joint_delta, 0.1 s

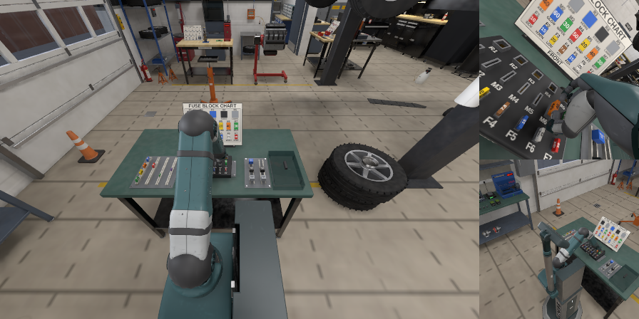R joints 92 45 105 -7 0, 58 -592 68, 0 -1 -100, -3 -100 1, 14, tips 17 27 107, 18 67 108, 7 45 63. Torso joints 745. Base. Head -90 47. Camera -61 96 817, 0 -69 -73, -100 0 0

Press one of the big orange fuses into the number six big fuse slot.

R499497501508499486t500499500i500499500m500500500 B500500500
